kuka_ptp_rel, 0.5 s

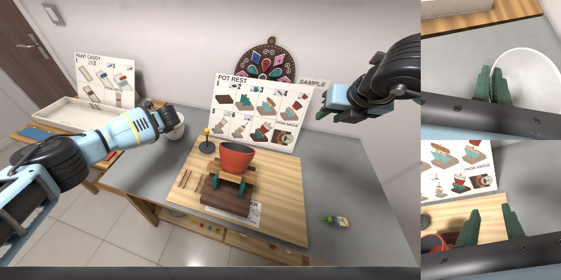R joints 121 64 -85 119 -111 88 69, 526 -331 1069, 51 -14 -85, -26 -97 1, 36. L joints 95 18 -87 59 -150 73 96, 727 232 854, 58 41 -71, 64 -77 8, 7. Torso joints 434. Base. Head 0 47. Camera 179 0 1344, 68 0 -73, 0 -100 0

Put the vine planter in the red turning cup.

L: PTP_REL {A1 6.34, A2 2.44, A3 3.74, A4 9.72, A5 7.98, A6 6.78, A7 -9.33}
L: GRIP(0.5)
